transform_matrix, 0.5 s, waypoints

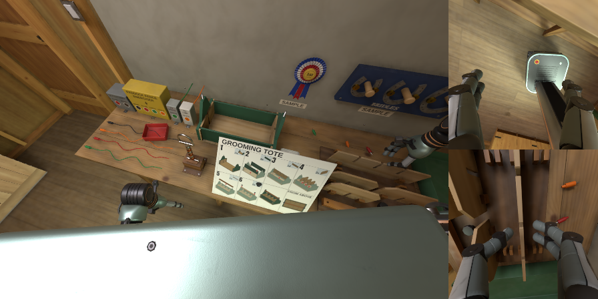R 370 -743 147, 4 -2 -100, 92 -38 4, 32, tips 0 -25 145, 12 24 147, -12 24 147. L 252 254 29, 0 0 -100, 0 -100 0, 126, tips 0 75 145, 12 -74 147, -12 -74 147. Base. Camera 121 -7 741, 50 -3 -87, -6 -100 0
right matrix: 0.383 0.923 0.038 0.370 0.924 -0.383 -0.016 -0.743 0.000 0.041 -0.999 0.147; gripper: 0.032; thumb: 0.000 -0.025 0.145; index: 0.012 0.024 0.147; middle: -0.012 0.024 0.147
left matrix: 1.000 0.000 -0.001 0.252 0.000 -1.000 0.004 0.254 -0.001 -0.004 -1.000 0.029; gripper: 0.126; thumb: 0.000 0.075 0.145; index: 0.012 -0.074 0.147; middle: -0.012 -0.074 0.147
base: 0.000 0.000 0.000

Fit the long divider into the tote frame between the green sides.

right matrix: 0.383 0.923 0.039 0.367 0.924 -0.382 -0.017 -0.744 -0.001 0.043 -0.999 0.135; gripper: 0.021; thumb: 0.000 -0.019 0.145; index: 0.012 0.018 0.147; middle: -0.012 0.019 0.147
left matrix: 1.000 -0.001 0.003 0.251 -0.001 -1.000 -0.003 0.254 0.003 0.003 -1.000 0.029
base: -0.001 0.000 0.000
